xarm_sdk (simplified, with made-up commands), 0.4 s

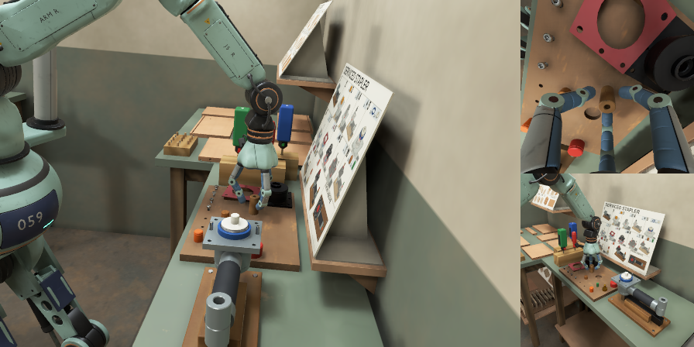R 478 259 54, 0 -1 -100, 96 27 0, 40, tips 0 -28 146, 24 14 147, -24 14 146. Base. Camera 747 -571 466, -28 89 -37, 94 33 8
arm.set_servo_cartesian([478.5, 258.8, 53.5, -179.7, 0.3, 105.9])
arm.set_gripper_position(240)
arm.move_thumb(0.0, -28.1, 146.3)
arm.move_index(24.1, 14.0, 146.6)
arm.move_middle(-24.4, 14.1, 146.5)
base.move(0.0, 0.0, 0.0)

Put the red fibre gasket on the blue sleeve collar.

arm.set_servo_cartesian([477.8, 259.2, 77.5, -179.7, 0.4, 105.9])
arm.set_gripper_position(242)
arm.move_thumb(0.0, -29.0, 146.4)
arm.move_index(24.9, 14.7, 146.6)
arm.move_middle(-24.5, 14.1, 146.4)
base.move(-0.1, 0.0, 0.0)
